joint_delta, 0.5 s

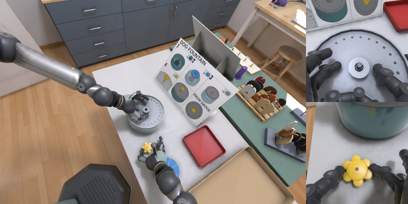R joints 11 30 -32 96 -55 -21 113, 465 -38 810, 21 67 -71, 96 -29 0, 41, tips 0 -30 144, 23 77 145, 0 29 147, -23 77 145. L joints 42 51 -80 111 -10 -38 161, 565 113 888, 65 -37 -67, -50 -86 -1, 53, tips 0 37 145, 23 -49 147, 0 -34 147, -23 22 97. Torso joints 824. Camera 338 -128 1522, 39 33 -86, 75 -65 9

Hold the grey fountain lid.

R513513517565452481573512t500494500i500524485m500507500r500523486 L496499503498503502496499t500500500i500500500m500500500r500500500 T501
